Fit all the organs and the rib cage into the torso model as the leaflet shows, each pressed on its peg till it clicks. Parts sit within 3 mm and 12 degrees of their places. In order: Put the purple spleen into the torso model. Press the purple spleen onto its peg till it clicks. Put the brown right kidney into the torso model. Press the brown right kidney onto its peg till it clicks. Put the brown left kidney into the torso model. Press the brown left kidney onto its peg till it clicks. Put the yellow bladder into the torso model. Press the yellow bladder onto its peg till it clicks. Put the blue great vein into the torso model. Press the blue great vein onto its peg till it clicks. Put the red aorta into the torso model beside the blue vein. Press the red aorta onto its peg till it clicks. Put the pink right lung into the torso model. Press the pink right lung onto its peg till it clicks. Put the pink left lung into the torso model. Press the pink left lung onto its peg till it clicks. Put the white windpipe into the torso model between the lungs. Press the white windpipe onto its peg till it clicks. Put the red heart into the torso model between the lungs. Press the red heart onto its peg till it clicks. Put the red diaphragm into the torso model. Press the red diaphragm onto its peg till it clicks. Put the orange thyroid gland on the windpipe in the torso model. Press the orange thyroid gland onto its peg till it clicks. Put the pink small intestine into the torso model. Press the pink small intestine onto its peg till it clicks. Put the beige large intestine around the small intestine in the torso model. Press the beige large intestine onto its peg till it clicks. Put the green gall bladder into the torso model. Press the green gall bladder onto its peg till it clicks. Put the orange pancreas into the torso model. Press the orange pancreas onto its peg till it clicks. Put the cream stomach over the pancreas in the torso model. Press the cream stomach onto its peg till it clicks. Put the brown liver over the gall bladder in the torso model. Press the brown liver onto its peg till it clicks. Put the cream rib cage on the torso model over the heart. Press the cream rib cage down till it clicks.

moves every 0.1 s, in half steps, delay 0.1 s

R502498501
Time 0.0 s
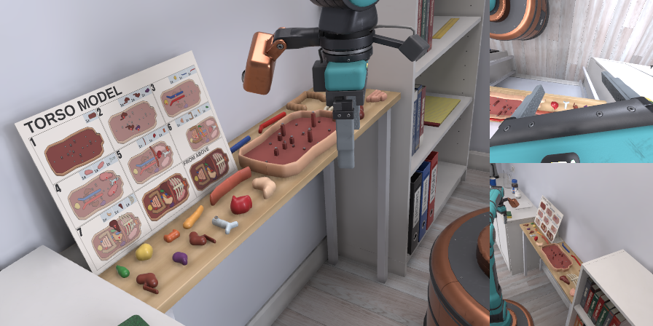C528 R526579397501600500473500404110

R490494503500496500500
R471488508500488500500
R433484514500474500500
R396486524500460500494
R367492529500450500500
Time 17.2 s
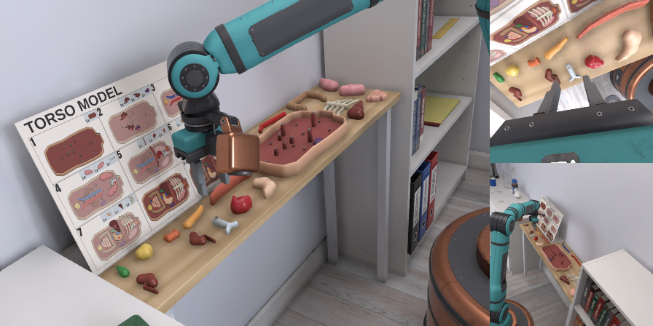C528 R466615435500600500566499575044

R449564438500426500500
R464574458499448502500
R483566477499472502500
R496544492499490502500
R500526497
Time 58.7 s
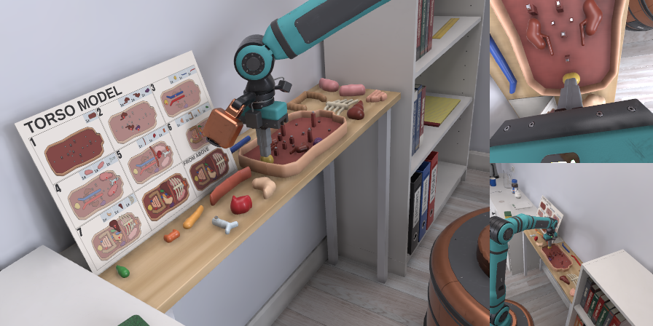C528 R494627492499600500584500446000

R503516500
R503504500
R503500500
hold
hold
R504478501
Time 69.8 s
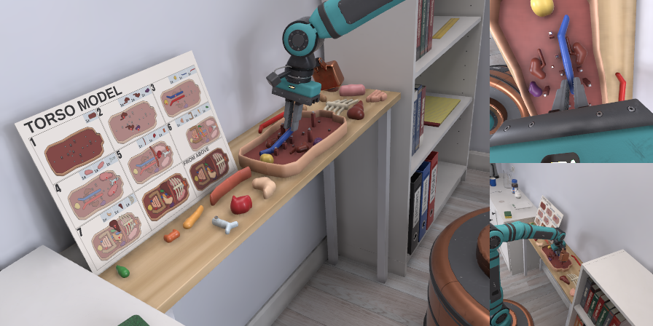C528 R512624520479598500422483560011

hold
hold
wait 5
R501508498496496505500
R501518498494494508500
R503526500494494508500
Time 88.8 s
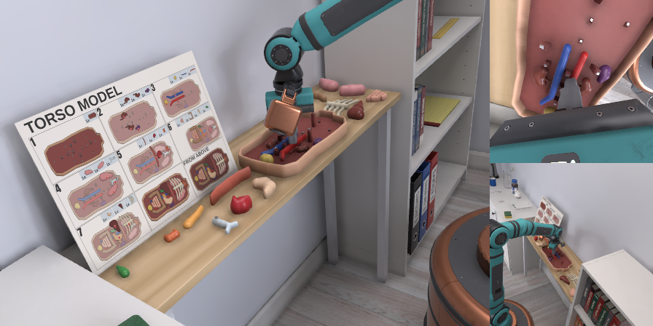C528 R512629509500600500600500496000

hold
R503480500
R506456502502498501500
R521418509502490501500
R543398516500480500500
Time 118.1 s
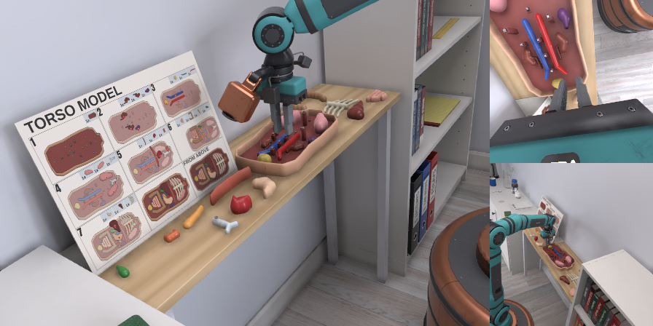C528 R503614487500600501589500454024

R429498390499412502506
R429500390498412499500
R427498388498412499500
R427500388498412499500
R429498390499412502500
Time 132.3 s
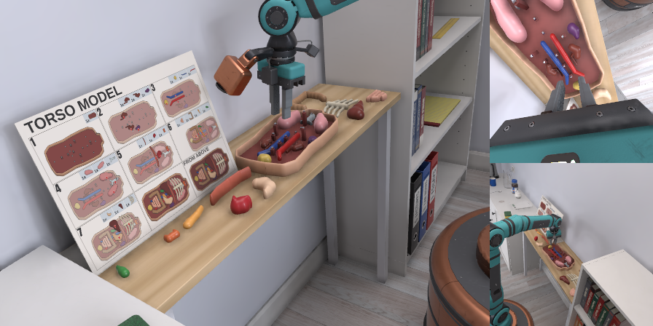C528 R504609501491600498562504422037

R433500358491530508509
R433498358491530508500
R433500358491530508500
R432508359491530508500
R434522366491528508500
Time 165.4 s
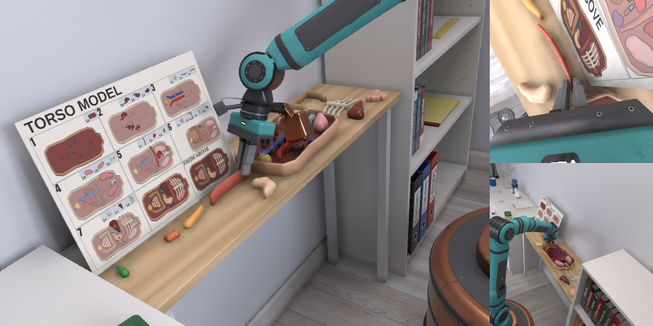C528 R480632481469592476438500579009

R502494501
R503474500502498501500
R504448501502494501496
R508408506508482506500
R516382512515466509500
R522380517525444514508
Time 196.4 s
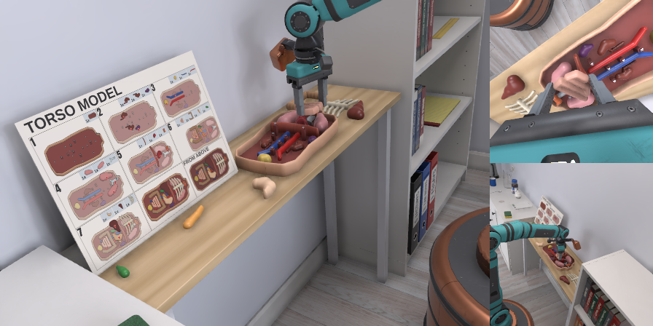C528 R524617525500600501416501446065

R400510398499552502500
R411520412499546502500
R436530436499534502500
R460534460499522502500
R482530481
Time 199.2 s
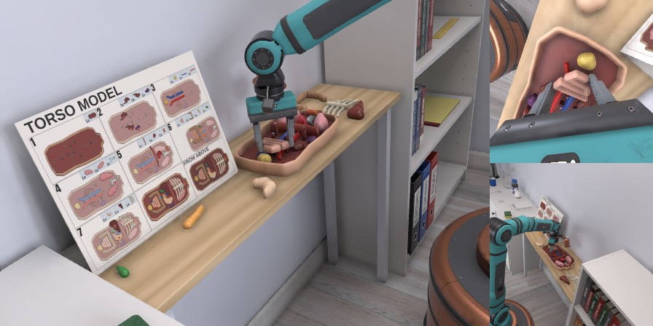C528 R501628501500600500401500486065

hold
hold
R501492498
R500482500
R496472499
R489468501
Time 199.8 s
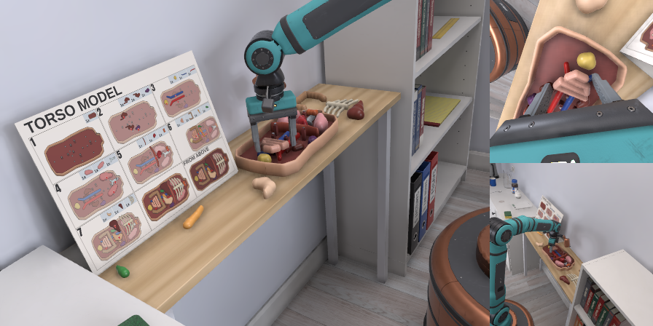C528 R501627501500600500401500486076

R489474501
hold
hold
R500496500
R500496500499500502460
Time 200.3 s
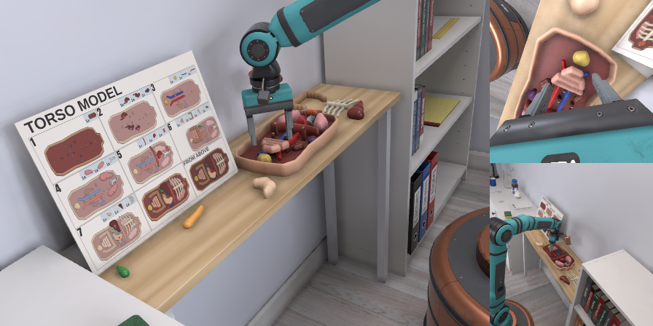C528 R499623502500600500401500486076

R500498500499500502460
R503498500500500500460
R503498500500500500460
R501498498500500500468
hold
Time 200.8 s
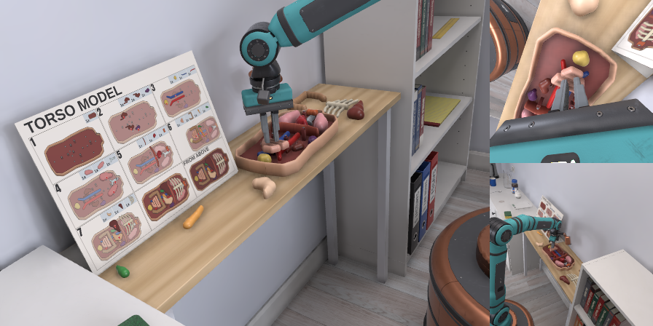C528 R499623501500600500401500486001

hold
R502496501
R502498501
R502504501
R503512500
R503520500
R503522500
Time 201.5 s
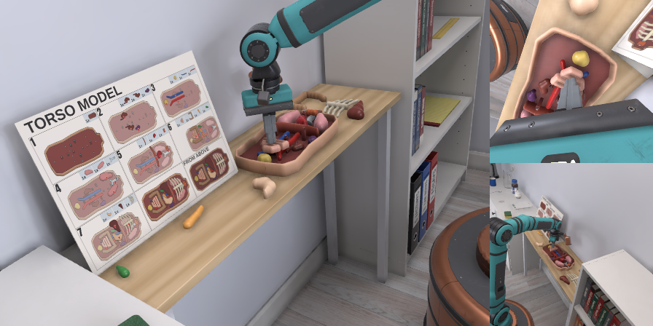C528 R499624502500600500401500486000

R501530498
R501534498
hold
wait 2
R501518498
R503504500500500500500
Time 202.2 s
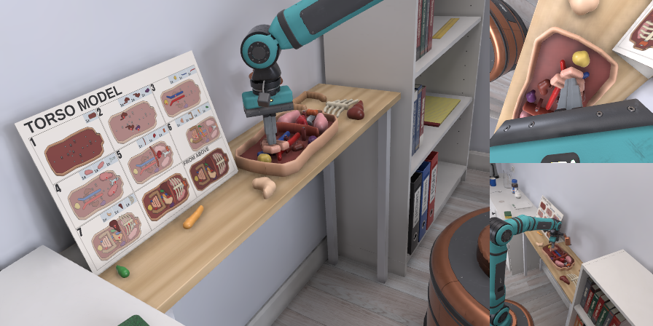C528 R499624502500600500401500486000

R503500500
hold
hold
R505480504500496503500
R508460509500488503500
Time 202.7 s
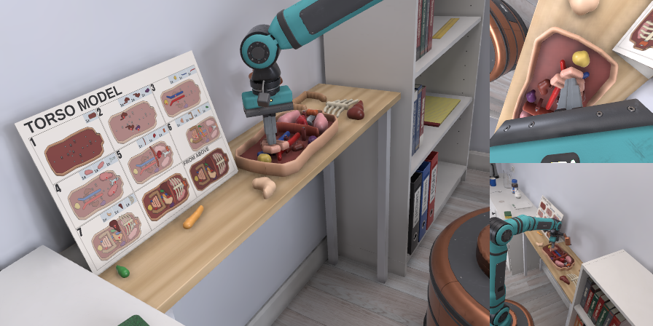C528 R499624502500600500401500486000

R523444525500466503500
R538446542499446502500
R547462557500430503500
R552476560500422503510
R551488562503420502507
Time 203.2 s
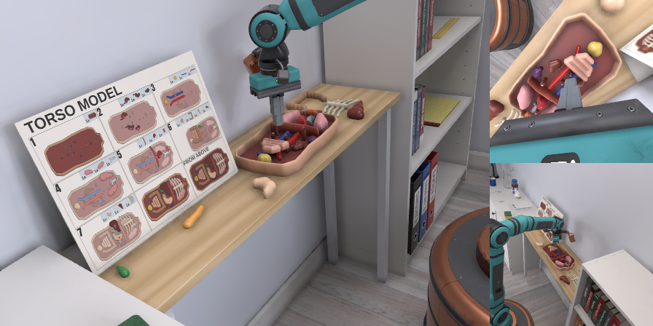C528 R505615509498600499411498454000

R552494563503420502510
R552496563503422502500
R554498561502422504511
R551496562502422504500
R548498562503420502504
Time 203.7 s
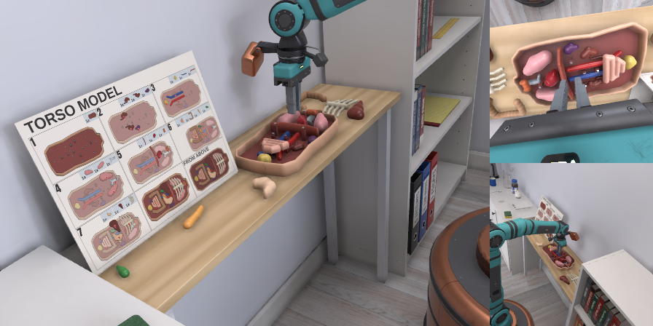C528 R517614524496600498459497409015

R547498564503422502500
R543498566505422504505
R542498567505422504500
R538498569505422504505
R536498571505422504500
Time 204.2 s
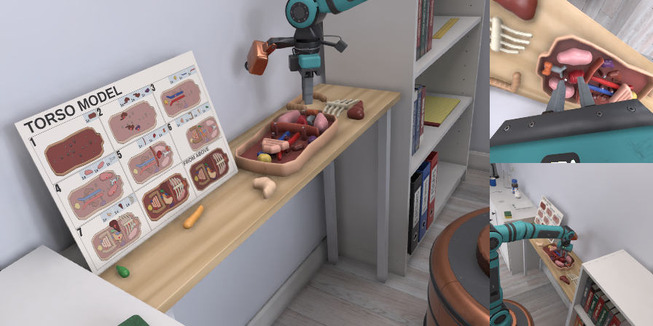C528 R527614539494600498518499402029

R534498574505422504505
R531496574505422504500
R527498576505422504500
R525498579505424504500
R522498583506422505500
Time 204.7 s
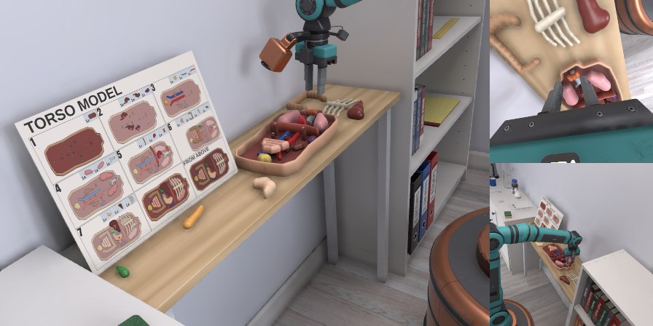C528 R532614554492600497566503425034

R521498584506422505500
R519498583506422505500
R519498583508422503500
R519500583508422503500
R521506584509420505500
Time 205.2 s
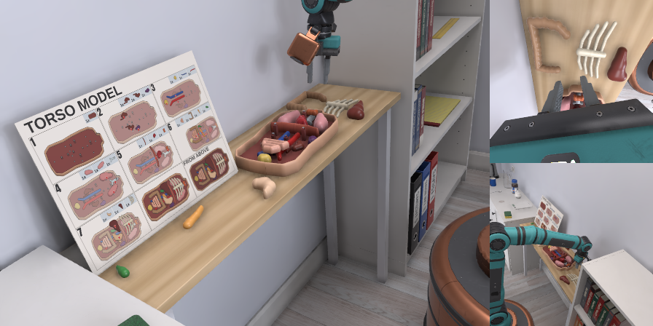C528 R537614573490599496597508475034

R520516586509422505500
R517538579509428505500
R515556569508436503500
R510562546505456504500
R507554523503474502500
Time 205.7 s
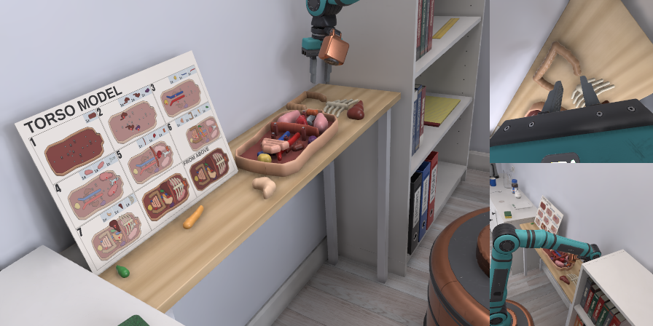C528 R540622590489599495595512530034

R504536508
R503522500
R501512498
hold
hold
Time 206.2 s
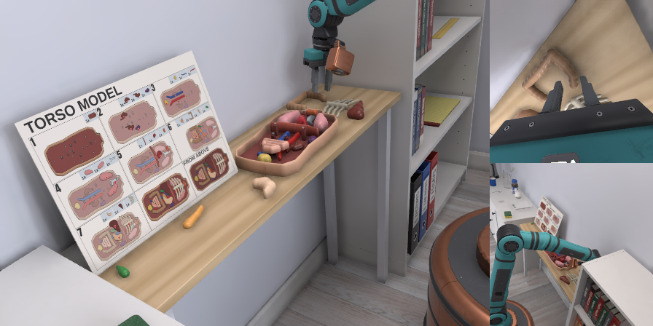C528 R541629592488599495592513537034

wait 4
R503514500500500500494
R503528500
R503534500
R501524498
hold
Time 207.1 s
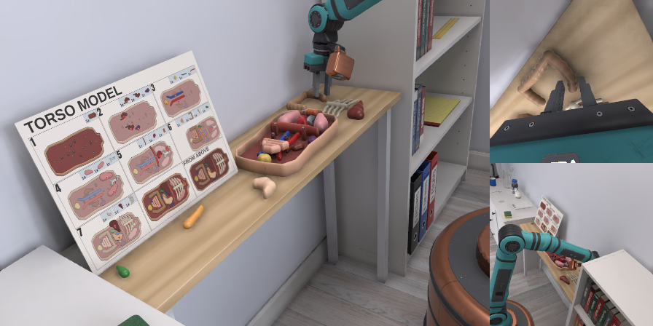C528 R541633593488599495592513537028

hold
hold
R501498498500500500497
hold
R501498498500500500497
R501496498500500500497
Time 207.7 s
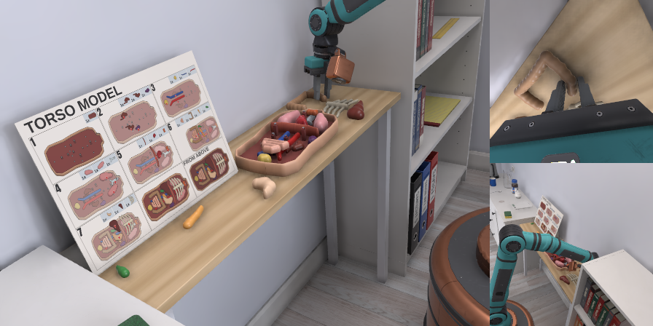C528 R541635593488599495592513537025

R501496498500500500497
R501496498500500500497
hold
R501498498500500500497
R500494497
R501474496500500500497
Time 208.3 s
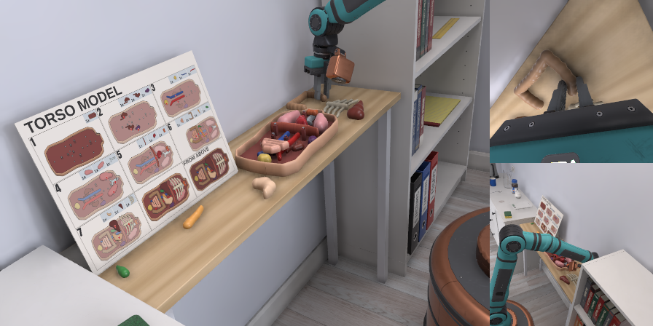C528 R541635593488599495592513537021

R499448492501502498500
R494412472501510498500
R483392447501522498500
R469406406500538500500
R459436376500552497500
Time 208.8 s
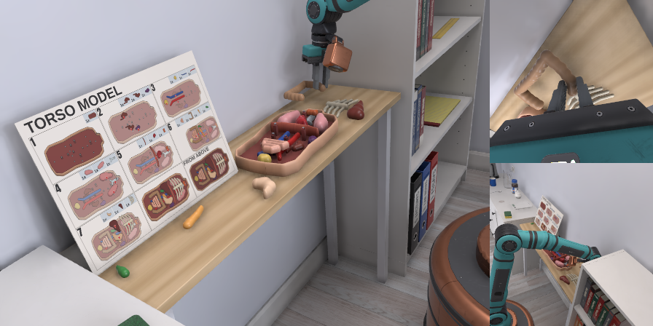C528 R540623589489599496594512532021

R451470354500560497500
R449488347500562497500
R448496344500562500500
R448498344499564502500
R448498344499564502500
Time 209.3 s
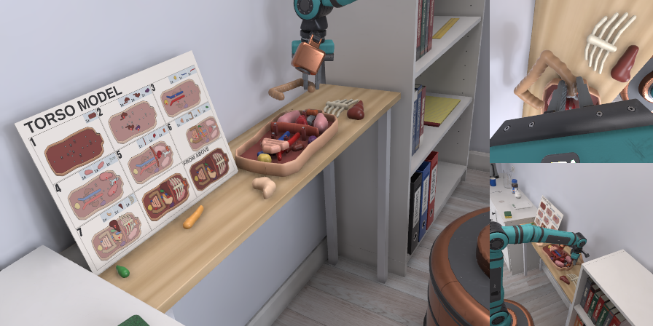C528 R530615559491600501599509489021

R448498344499564502500
R448498344500564503500
R447500343500564503500
R447500343500564503500
R448500344499562504500
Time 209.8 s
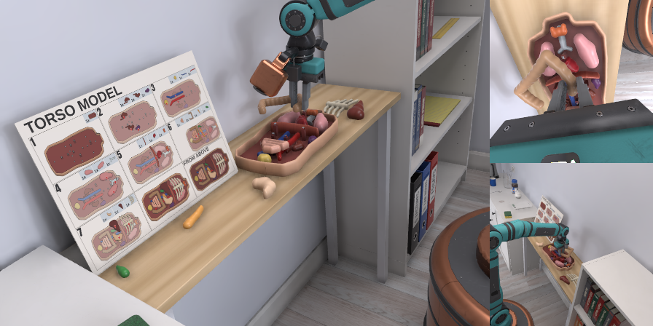C528 R518615526493600507582510444021

R452508352501558506500
R457516366501554506500
R467528402500540503500
R479534436499526502500
R490532470499512502500
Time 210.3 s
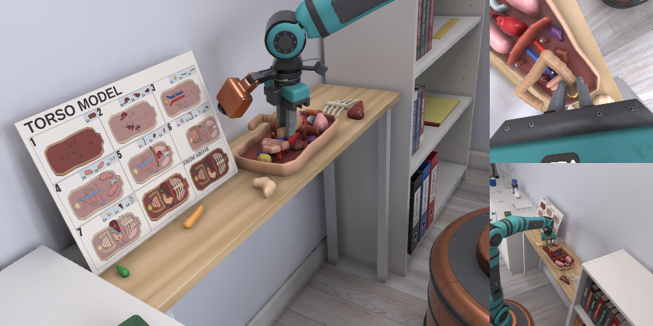C528 R507617495494599511551512415021

R497524485
hold
R501504498
hold
hold
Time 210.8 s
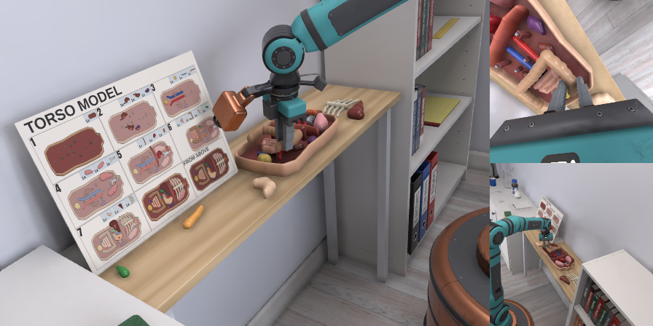C528 R506622491494599511546512412021

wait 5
R502512501
R502524501503500500500
R502526501
R500518500
R502508501
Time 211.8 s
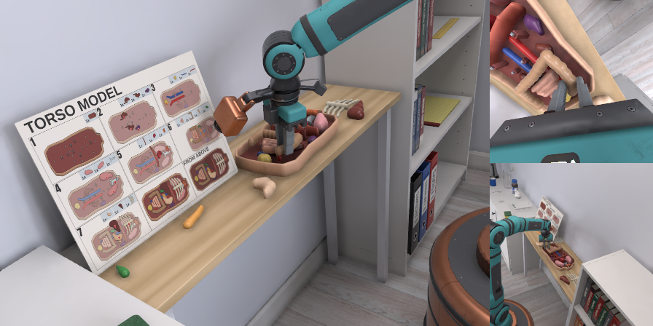C528 R506626491495599512546513412021

R502504501
hold
hold
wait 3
R501500498500500500504
hold
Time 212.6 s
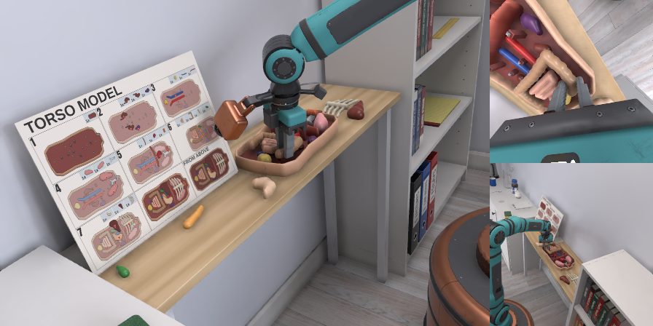C528 R506627491495599512546513412021

hold
hold
R502484501
R502460501
R511428509497502500500
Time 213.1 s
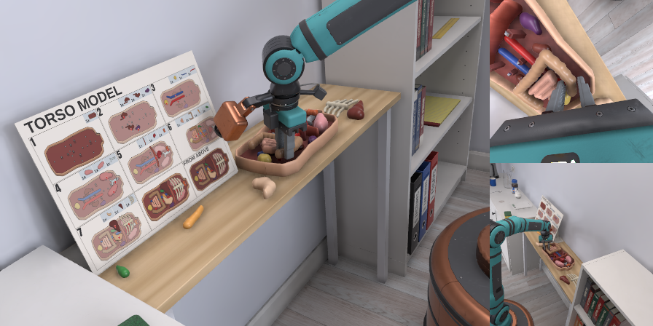C528 R506627491495599512546513412025

R525400520496506499500
R527404551490520497500
R512438593482542494500
R487494606478548493475
R467546583484534495500
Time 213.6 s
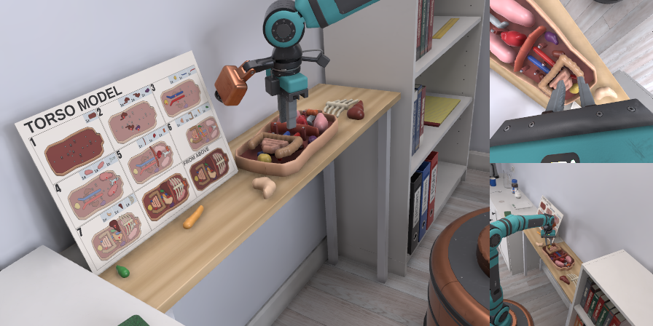C528 R509610499497600507536508407025

R466566542
R477564513
R493544502
R500526500
R503518500
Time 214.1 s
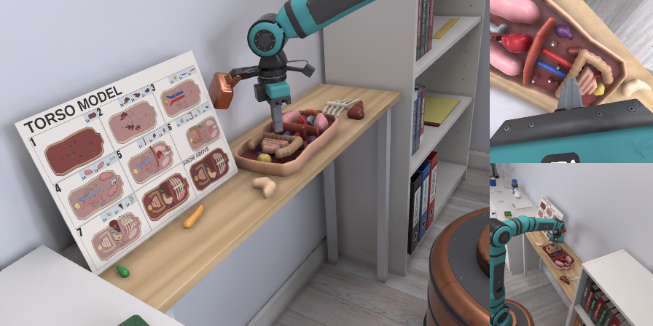C528 R503621509500600500522500403000

R500522500
R503524500
R500530500
R500534500
hold
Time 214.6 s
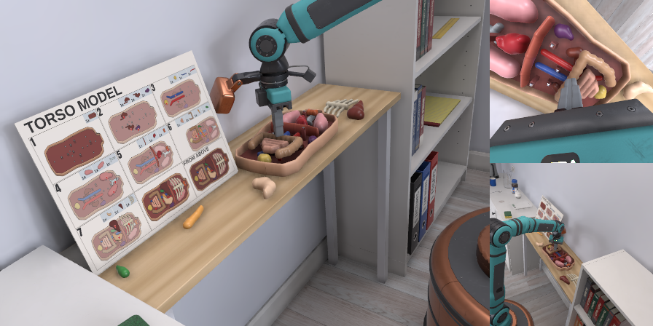C528 R504624509499600500522500403000

hold
hold
R500516500
R500504500
R502500501
hold
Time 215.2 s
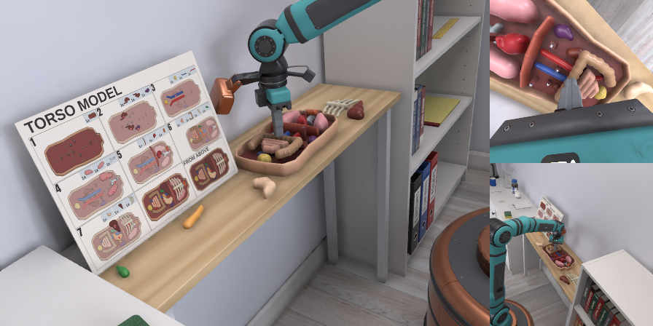C528 R504624509500600500522500403000

hold
R501478498
R506456495
R525426474
R544418446500498503500
R551434408500486503500
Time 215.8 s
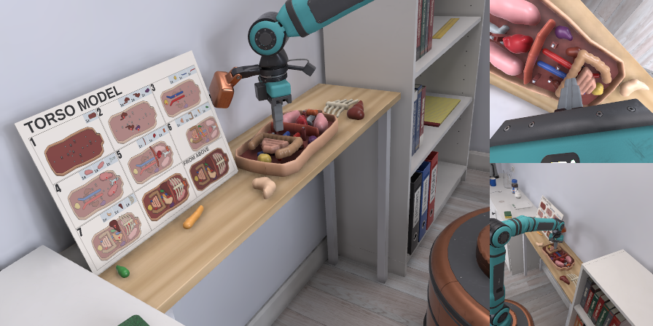C528 R504618508500600500522500403000

R541466380502468501510
R505490365503446502507
R467498366505428504510
R436500373505416504500
R422500382505412504504
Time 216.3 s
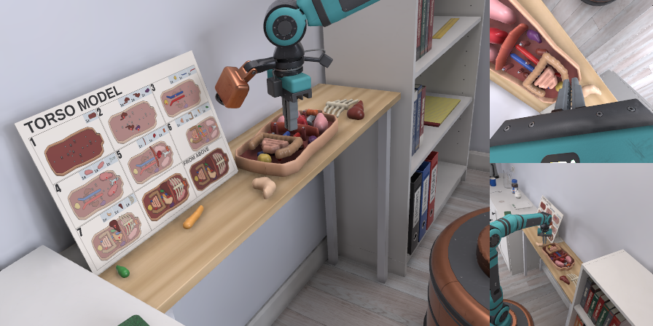C528 R509610484497600502548503412010

R417500385506412502500
R416498390508412503505
R416498390508412503500
R414498389508412503505
R410498388509414502500
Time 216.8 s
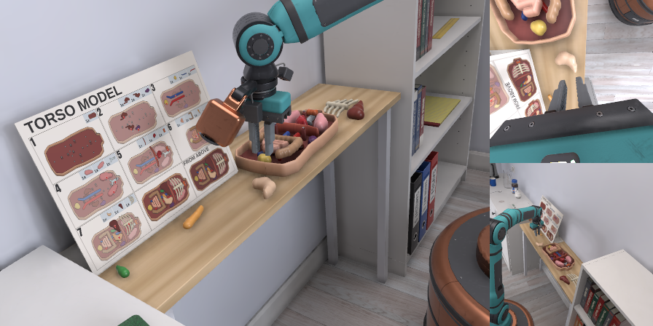C528 R490610457493600505594508468024

R403498387510414503506
R393498390510420503500
R386498395509426502500
R379498402508436499500
R373498410507444500500
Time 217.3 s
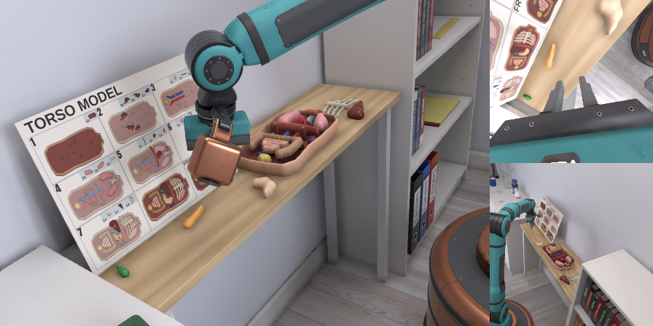C528 R469610435489599506597509524030

R369498417507452500500
R366500422506458502500
R369516427506464502500
R374538434506468502500
R403568448504474501500
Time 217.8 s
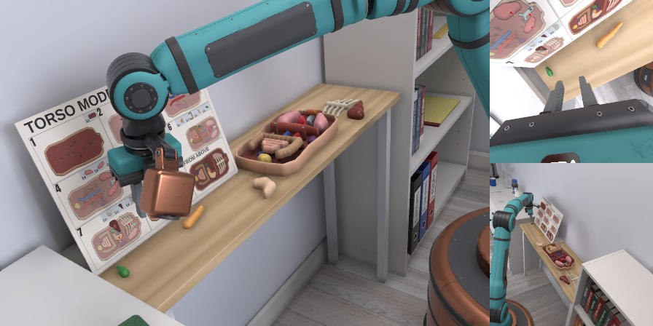C528 R437611414486599507580506560030

R434588464503482500500
R468584483502490501500
R485564493
R496540499
R500524500
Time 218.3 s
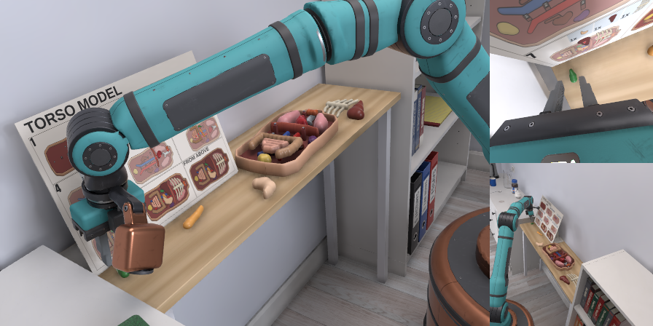C528 R426627408486599508572505569030

R502512501
hold
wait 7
R503496502
hold
hold
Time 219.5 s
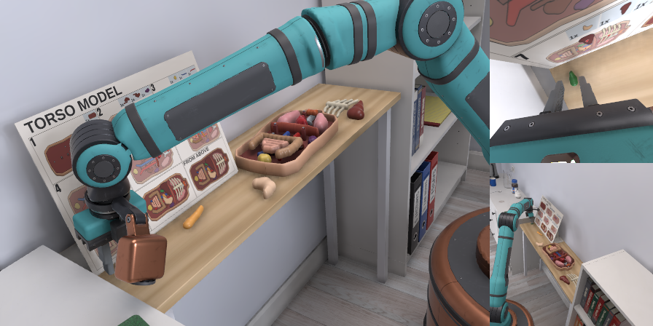C528 R425631408485599508573505569030

R503496502
hold
hold
R502506504500500500493
R501516506
R501520506
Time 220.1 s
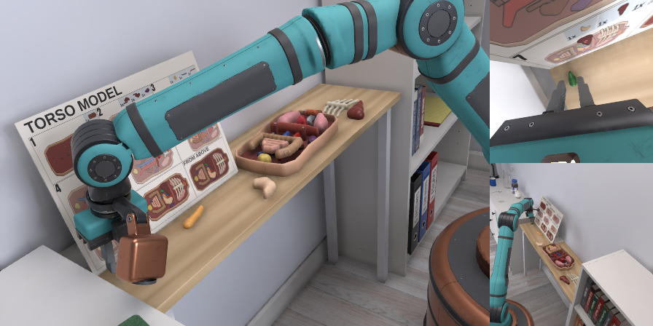C528 R426631408485599508573505569023

R503516502
hold
hold
R502496501
hold
hold
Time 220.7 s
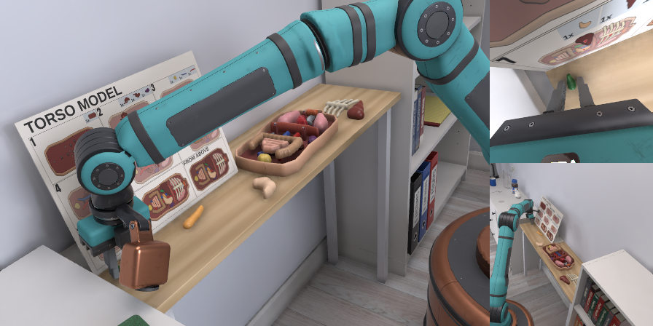C528 R426635409486599508573505569023

R502496501500500500497
R502496501500500500496
hold
R502496501500500500497
hold
R502496501499500502497
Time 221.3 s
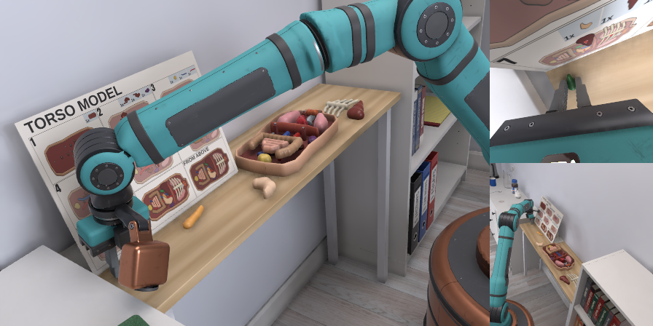C528 R426635409486599508573505569016

hold
hold
R502502501500500500497
hold
R504488501
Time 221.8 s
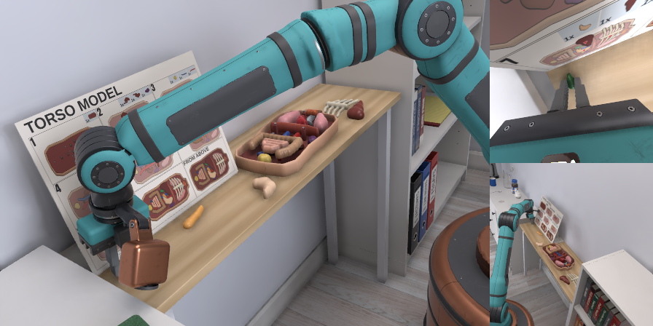C528 R425634409485599508572506569014

R506466502
R520434510500502500500
R543410523498508499497
R578404540498514499500
R604426552498518499497
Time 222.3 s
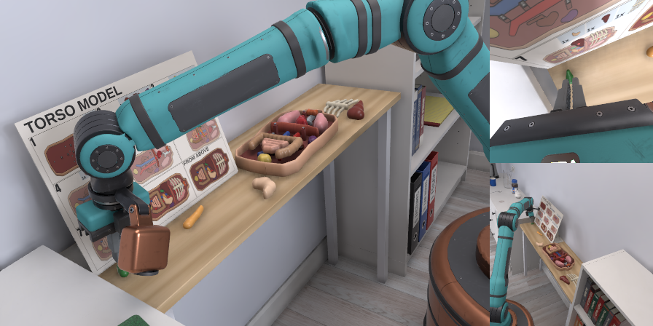C528 R430623411486599508574505567006

R581464539498514499500
R543490520
hold
hold
hold
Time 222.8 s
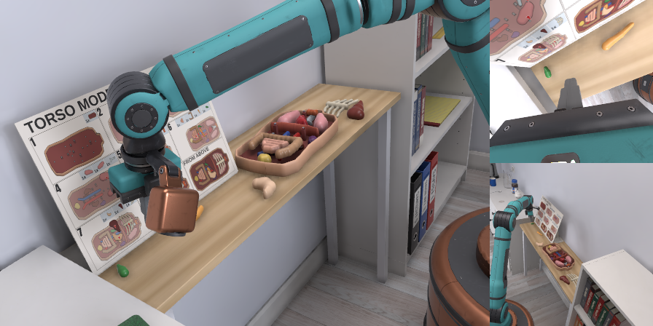C528 R442617417487599508579505561000

hold
hold
R502498501
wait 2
R488490496499502502500
R470484487498502503500
